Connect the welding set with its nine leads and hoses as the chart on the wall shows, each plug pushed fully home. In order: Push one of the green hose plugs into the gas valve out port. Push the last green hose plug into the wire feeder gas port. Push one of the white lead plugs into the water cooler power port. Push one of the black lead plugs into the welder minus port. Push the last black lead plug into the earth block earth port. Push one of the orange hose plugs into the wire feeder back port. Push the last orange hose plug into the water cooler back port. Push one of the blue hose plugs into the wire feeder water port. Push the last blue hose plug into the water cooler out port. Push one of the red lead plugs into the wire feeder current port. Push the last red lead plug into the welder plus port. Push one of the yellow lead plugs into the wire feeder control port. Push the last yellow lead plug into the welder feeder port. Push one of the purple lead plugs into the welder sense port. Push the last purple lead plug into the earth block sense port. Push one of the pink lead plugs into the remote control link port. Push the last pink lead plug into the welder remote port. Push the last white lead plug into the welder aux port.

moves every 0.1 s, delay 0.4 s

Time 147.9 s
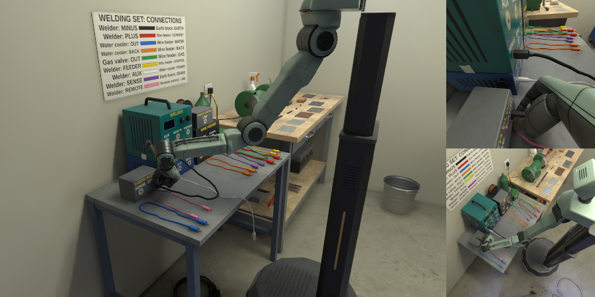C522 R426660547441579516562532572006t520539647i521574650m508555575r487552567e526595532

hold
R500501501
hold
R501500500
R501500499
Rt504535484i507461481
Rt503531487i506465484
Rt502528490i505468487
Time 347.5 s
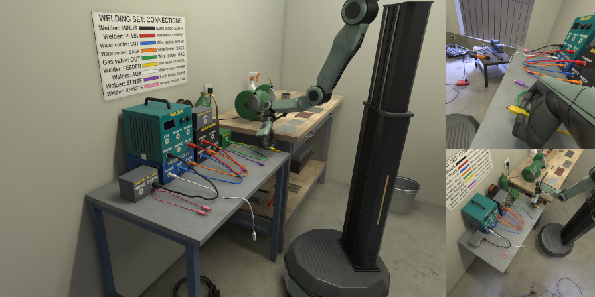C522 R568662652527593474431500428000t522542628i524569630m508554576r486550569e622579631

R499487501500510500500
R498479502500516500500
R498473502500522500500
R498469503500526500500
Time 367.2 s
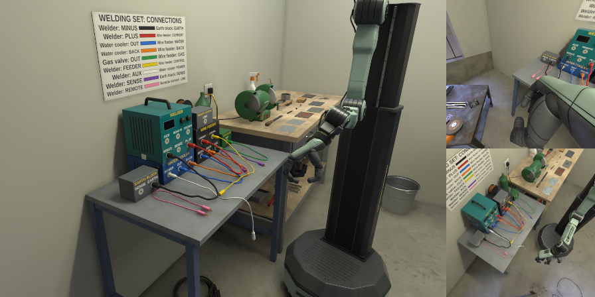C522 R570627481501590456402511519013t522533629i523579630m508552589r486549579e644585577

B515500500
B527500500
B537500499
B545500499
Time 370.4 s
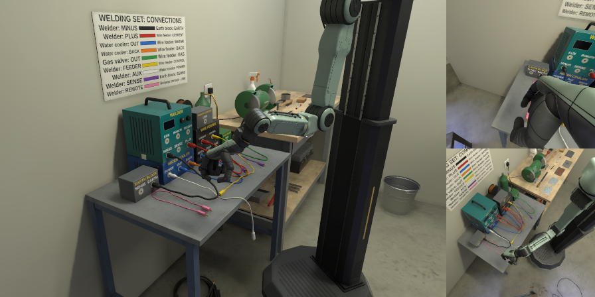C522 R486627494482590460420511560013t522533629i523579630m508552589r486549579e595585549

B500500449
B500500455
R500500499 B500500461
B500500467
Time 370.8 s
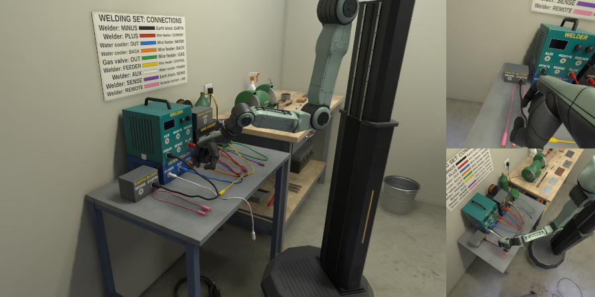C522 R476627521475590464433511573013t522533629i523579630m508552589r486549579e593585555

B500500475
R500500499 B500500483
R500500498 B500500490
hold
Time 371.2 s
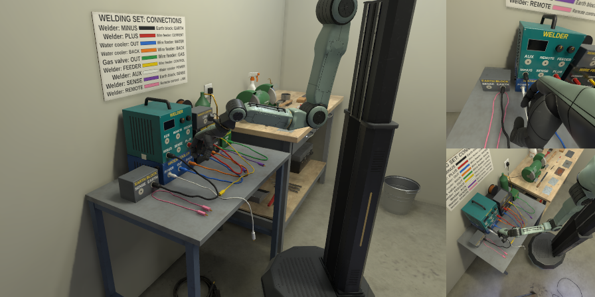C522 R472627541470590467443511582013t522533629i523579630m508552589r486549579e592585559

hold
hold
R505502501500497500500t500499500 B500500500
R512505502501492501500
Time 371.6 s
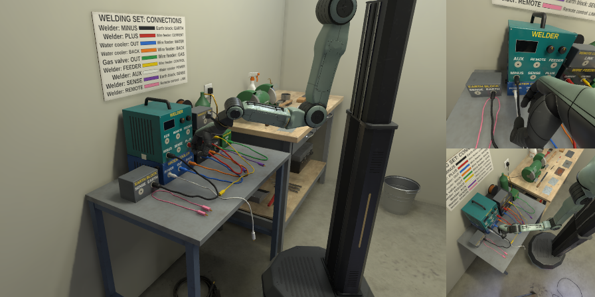C522 R471627548469590469447511584013t522533629i523579630m508552589r486549579e592585560

R521512504502486502500
R528518504502481503500
R531524504501479503500
R531527504501478504500
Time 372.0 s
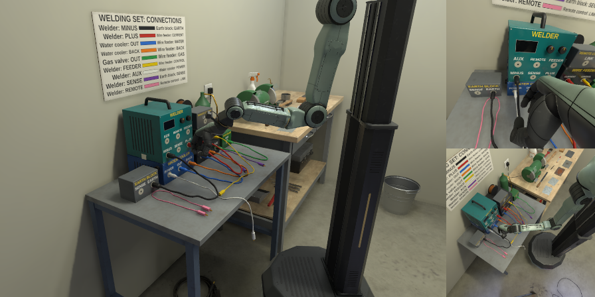C522 R473628548470590468444511582014t522533629i523579630m508552589r486549579e596585560

R529530503501479504500
R526533502501482503500
R523535502501484503500
R518535502501488503500
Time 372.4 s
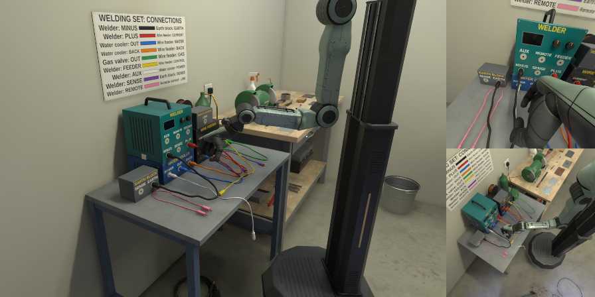C522 R485636549477590463423506563014t522533629i523579630m508552589r486549579e612586563

R512533502500492502500
R506526501500496500500
R502517500
R500509499
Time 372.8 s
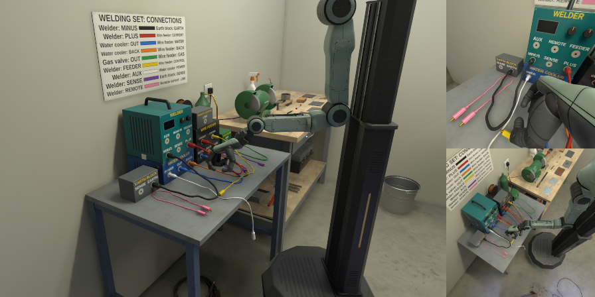C522 R496651550483590459408501540014t522533629i523579630m508552589r486549579e620585562

R500503500
hold
hold
hold
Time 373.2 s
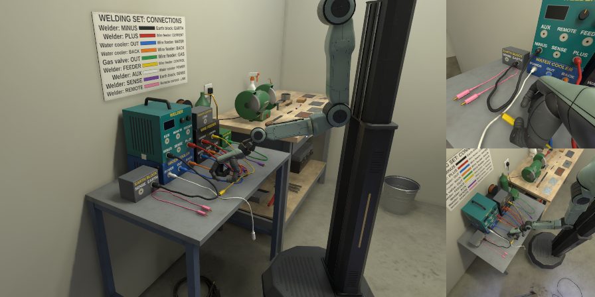C522 R499661550485590459406500535014t522533629i523579630m508552589r486549579e619585561

R499503496
R498508492
R498513489500501500500
R498516489500502501500
R498517492
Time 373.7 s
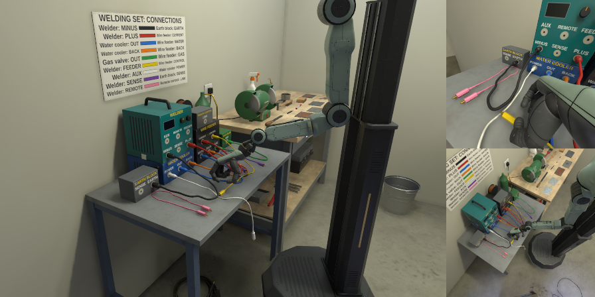C522 R499662550485590459406500535014t522533629i523579630m508552589r486549579e618585561

R499515496500501500500
R499510499
R500506500
R500503500
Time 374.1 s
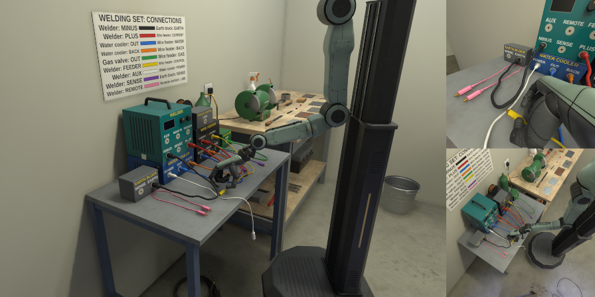C522 R498668545484590459407500537014t522533629i523579630m508552589r486549579e615585562

R500501500
hold
hold
hold
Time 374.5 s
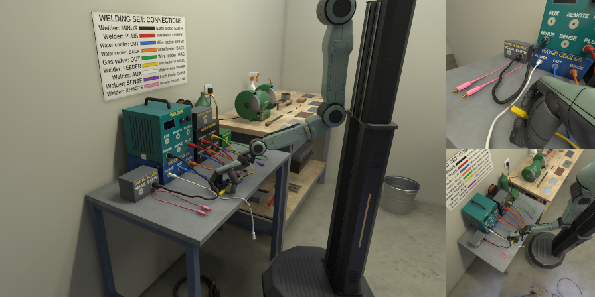C522 R497672545484590459407500537014t522533629i523579630m508552589r486549579e614585562

Rt500503500i500497500
Rt500505500i501495500
hold
Ri501495500
Ri500495500
Rt500501500i500495500
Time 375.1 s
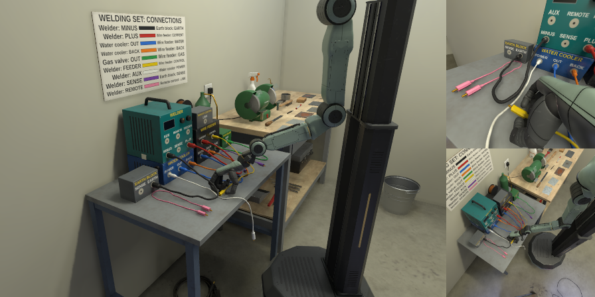C522 R497672545484590459407500537011t522535628i523577631m508552589r486549579e614585562

Rt499502500i500495500
Rt500502499i501496498
Rt501512494i502489493m500500497r500500497
Rt502520489i504482487m500500496
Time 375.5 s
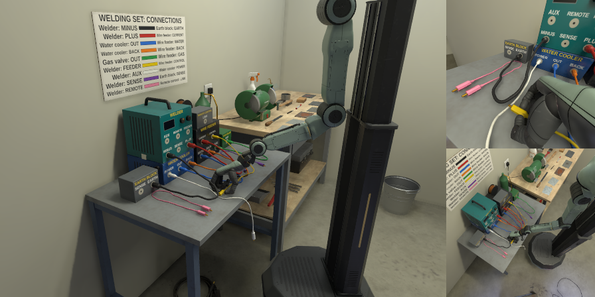C522 R497672545484590459407500537005t523538628i524571631m508552589r486549579e614585562

R500497500t503520489i504482488r500500496
R500493500t503516494i503484492m500500496r500500497
R500487500t502511496i502487494m500500496r500500497
R500481500t502508498i501490496m500500496r500500497
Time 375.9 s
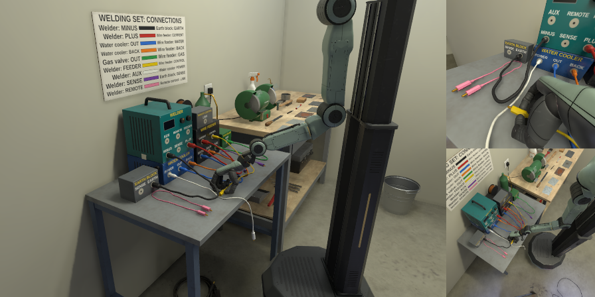C522 R497672545484590459407500537001t522540627i525569629m508553587r486549577e614585562

R500480500m500500496r500501497
R500485500t502509497m500500496r500501497
R500491499r500501497
Rt502509496m500500497r500501497
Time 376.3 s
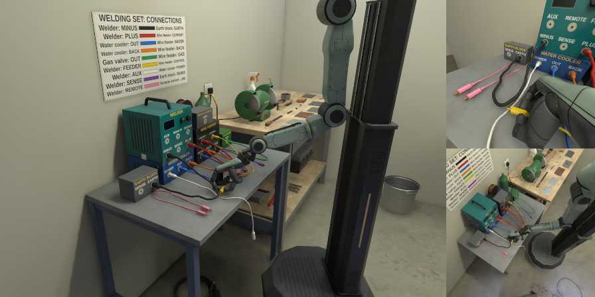C522 R497667545483590459407500537001t521541627i524569630m508553582r487549573e616585563

Rm500501497
R500500500r500501498
hold
R499497503500501500500
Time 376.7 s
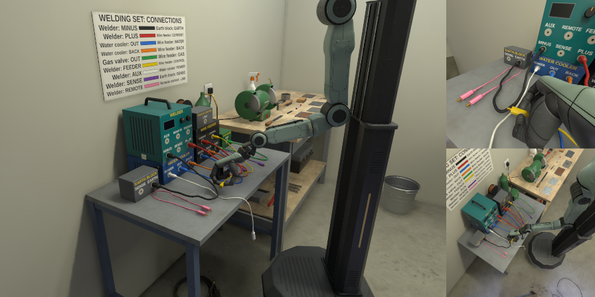C522 R497662545483590459407500537001t521540627i524569631m508553578r486550569e618585563

R497493507500504500500
R494486513499508499500
R490478521499513499500
R486470528499517499500t502510496i502489494r500501500
R483464533499520498500t503513494i503487492
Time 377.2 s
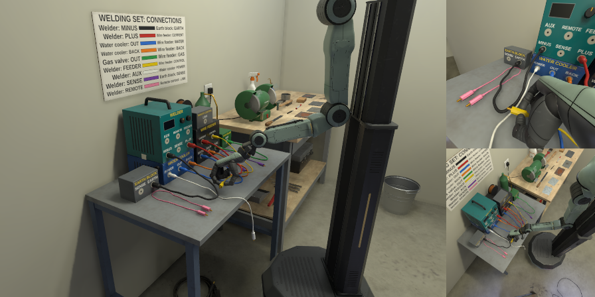C522 R497661545483590459408500539002t521540627i524569631m508554576r486551567e618585562

R482462535499523498500t502515493i503484491
R483464535499525498500t503517492i504482489
R485468532498526498500t503519490i502481487
R487474528498526498500t505522488i502479486
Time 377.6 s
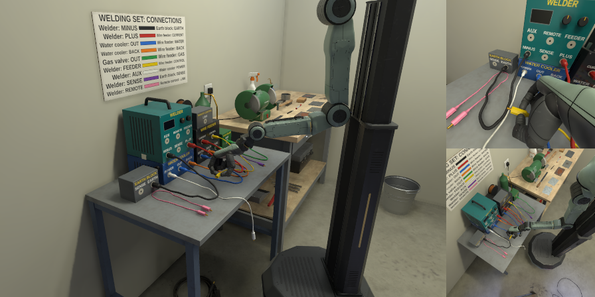C522 R492650556476589462418502557002t521540627i524569631m508554576r486552567e617585562

R489479524498527499500
R491483521498529499500
R491485520498529499500
R491486520498529499500
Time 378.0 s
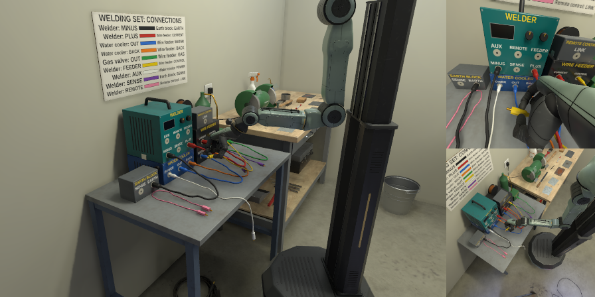C522 R485636571465589470445507583001t521541627i525568630m508554576r486552567e610586562

R491486520498529499500
R491486520498529500500
R489488519498528500500
R486491519498527500500
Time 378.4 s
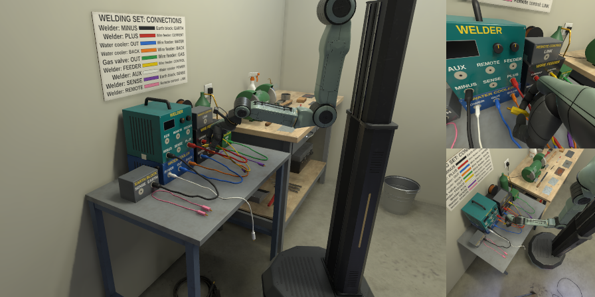C522 R482628581455588483485511598001t521541627i525568630m508554576r486552567e599586562

R481494518498523500500
R478497517498519500500
R478500515499514500500
R482501511500509500500
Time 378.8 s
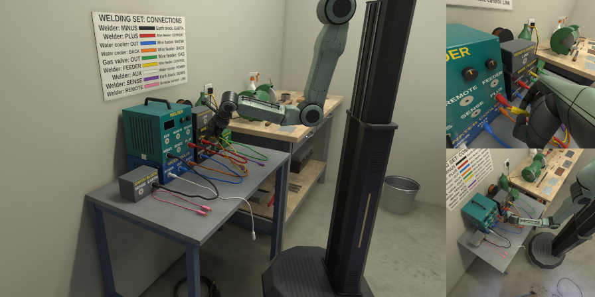C522 R477623591451587500527515595001t521541627i525568630m508554576r486552567e583584562

R487500507500505500500
R493499504t504520490i504481488
R497500502t504518491i503483489
R499500501t504514494i503487493m500501498r500501498
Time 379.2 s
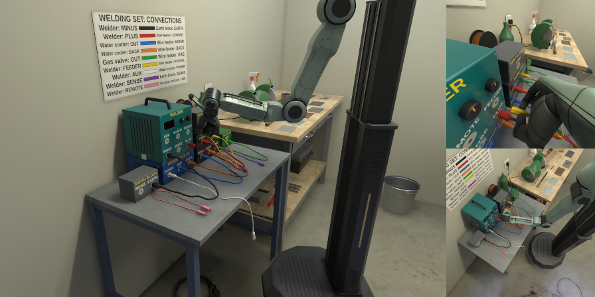C522 R468622599451587511551518584001t521541627i525568630m508554576r486552567e568579563

Rt503509496i501490495
Ri499491495m500501499r500500499
Rt503509496m500500501r500499501
hold
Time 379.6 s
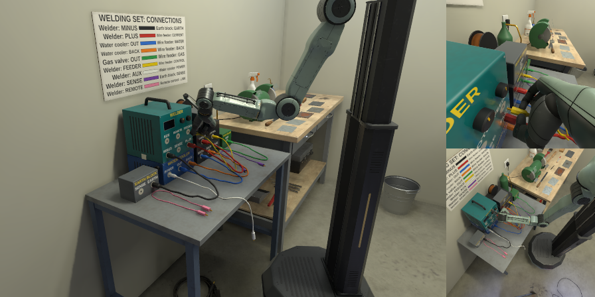C522 R466622601452587512553518583001t521541627i526568630m508554576r486552567e566578563

hold
R500500500499502499500
R499499500498503497500
R498499499497505496500
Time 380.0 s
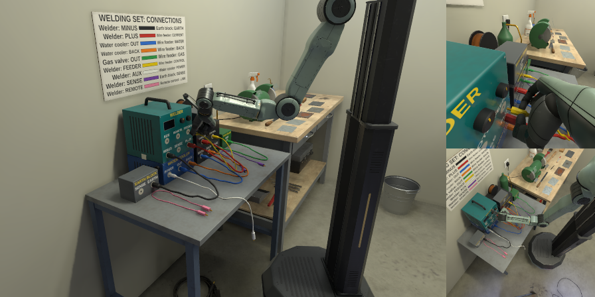C522 R466622601452587512553518583002t521540627i525569631m508555575r486552566e566578563

R499500499497507494500
R498499500497507494500
R497499501497506495500t503512495i502488493
R497499501t503509496i502490494
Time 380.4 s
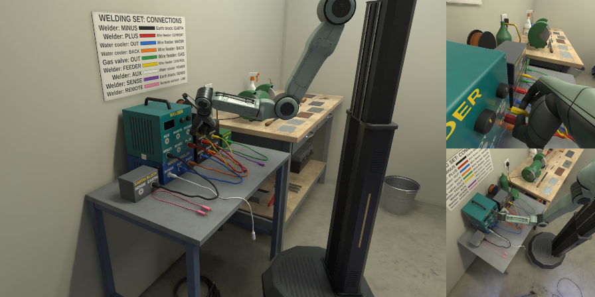C522 R466622601454588512556518581002t522540627i525569631m508555575r486552567e562576564

R498499501i502491495
R500500501
hold
hold
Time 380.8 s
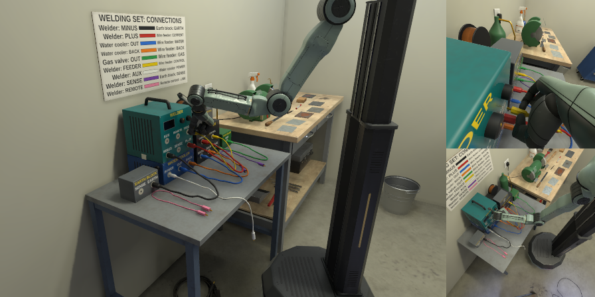C522 R465622601462592512565517574002t522540627i524569631m508555575r486552567e555573564

hold
hold
R500500500500498500500
R501500500501496501500
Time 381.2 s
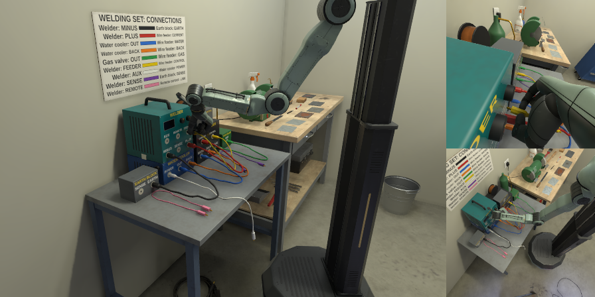C522 R465622601462592512565517574002t522540627i525569631m508555575r486552567e555573564

R501500501502493502500
R501501501502492503500
R500500501501494503500
R499500501
R498500501
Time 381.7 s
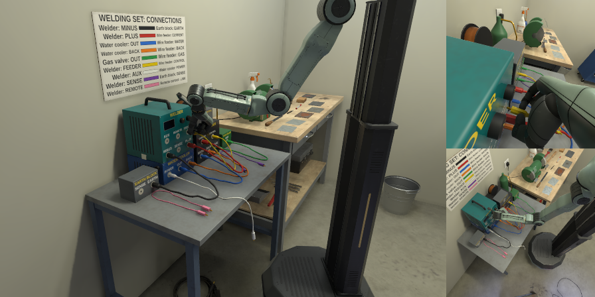C522 R465622601460591511560517578002t522540627i525569631m508555575r486552567e558574564

hold
hold
hold
hold
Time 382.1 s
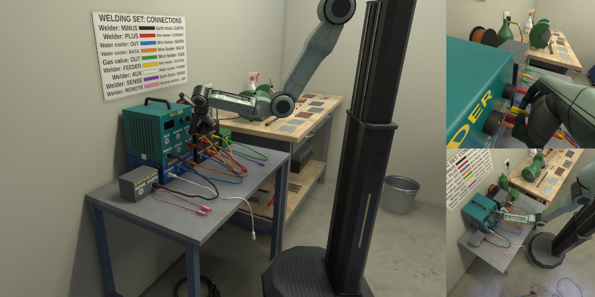C522 R464622602458590510555517581002t522540627i525569631m508555575r486552567e560576564

R500500500500499501500
R500500501501498501500
R499500502
R498500502500499501500
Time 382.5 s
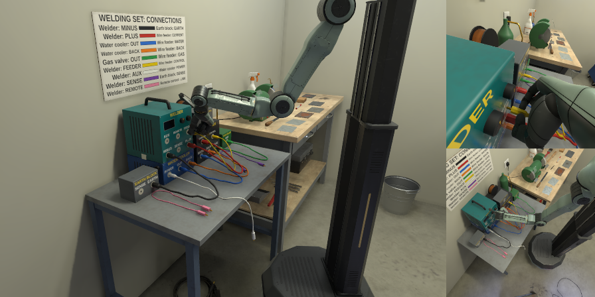C522 R464622602457590510555517581002t522540627i525569631m508555575r486552567e560576564

R498500502500499501500
R498500502
R498500501t502510496i502489494
Rt502513495i502487492
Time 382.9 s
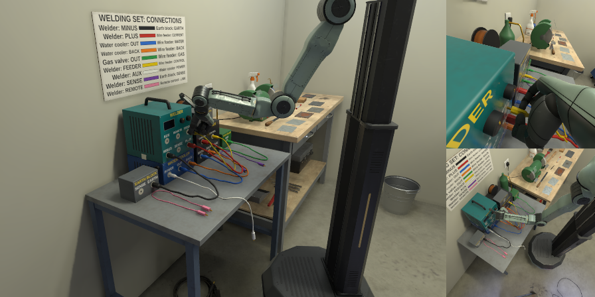C522 R464622602456589509553518583002t522540627i525569631m508555575r486552567e561576564

Rt502515494i503485491
Rt503517492i504483489
Rt503519490i504481487
Rt504521489i505479486
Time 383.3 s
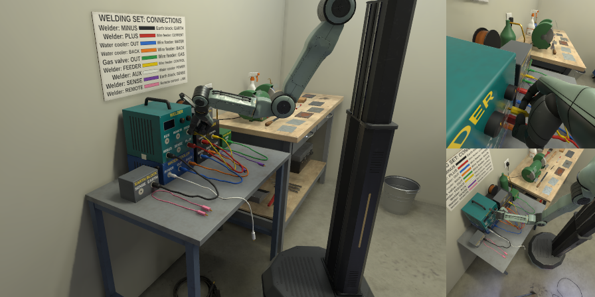C522 R463622602456589509553518583002t522540627i524569630m508555575r486552567e561576564

hold
Rt504523488i504478486
Ri505478486
hold
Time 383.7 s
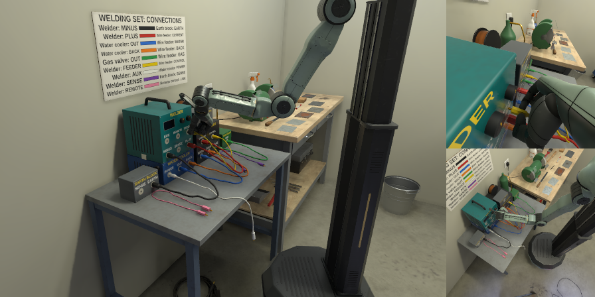C522 R463622602456589509553518583001t521541627i525568630m508555575r486552567e561576565

R499499500
R499499500500500499500
R499499500
R497499500
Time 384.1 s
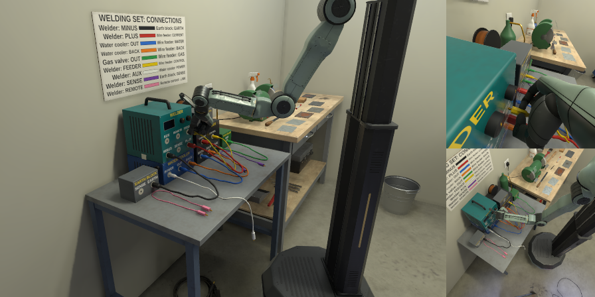C522 R463622602456589509553518583001t521541627i524568630m508555575r486552567e561576565

R494498501
R491498502
R489498502
R488498501
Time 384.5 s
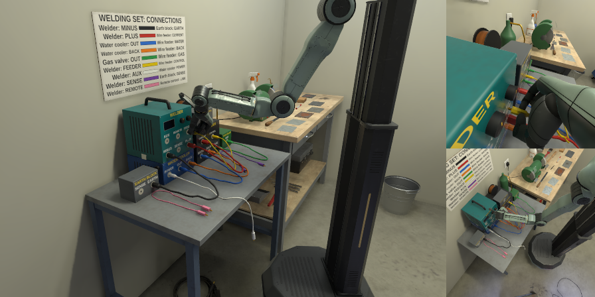C522 R463622602456589509553517583001t521541627i524569630m508555575r486552567e560576565

R488498500
hold
R492499500
R492499502
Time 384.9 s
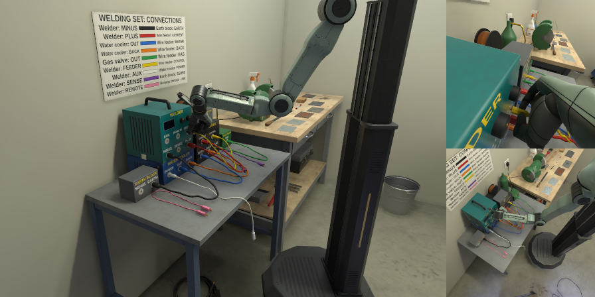C522 R461621603457590510554517583001t521542627i524569630m508555575r486552567e558574565

R493499503
R495500502
R498500501
R499500501
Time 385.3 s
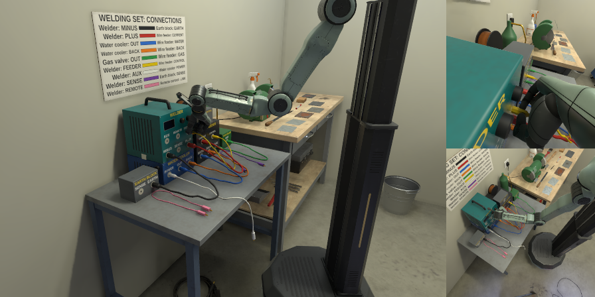C522 R461621603457590510554517582001t521542627i524569630m508555575r486552567e557574565

hold
hold
hold
hold
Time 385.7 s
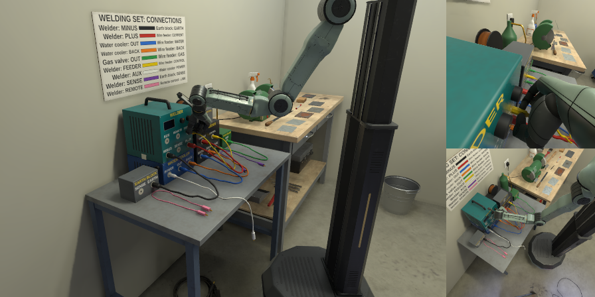C522 R461621603456589510553517583001t521542627i524569630m508555575r486552567e558575565

hold
R499500500
R500500500
R501499500
R502499499
hold
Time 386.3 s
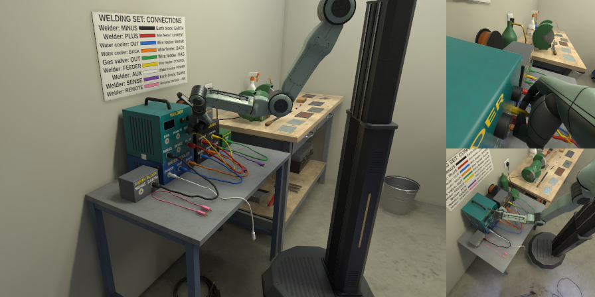C522 R461621603456589510553517583001t521542627i524569630m508555575r486552567e558575565

hold
hold
hold
hold
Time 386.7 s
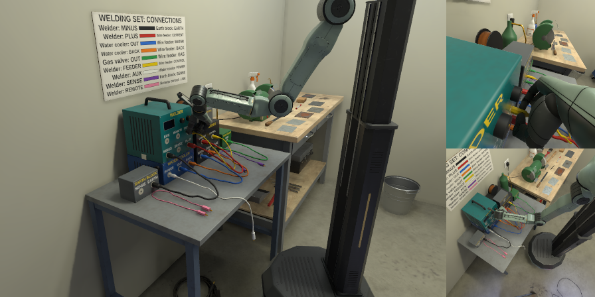C522 R461621603456589509553517583001t522542628i524569631m508555575r486552567e559575565

Rt502512495i503488494
Rt500499500i500499500
Ri499500500
Ri499500499
Rt500500499i500500499
Rt500500499i500501499
R501500500t500495500i499505499m500500501r500500501
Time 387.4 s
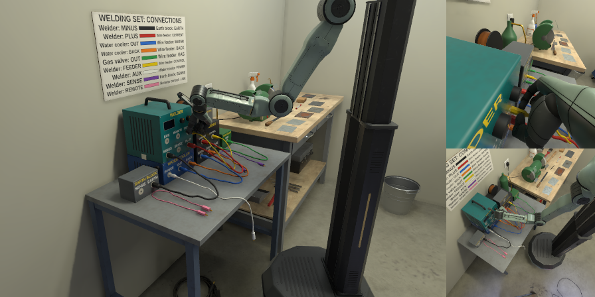C522 R462621603456589509553517583004t522540628i524570632m508555575r486552567e559575565

Rt500491501i499510499m500499506r500498506
Rt500492501m500497509
Rt500498500i499504500m500498509r500499506
R501499500t500502500m500500507r500499506
R503496499i500499500m500501505r500499506
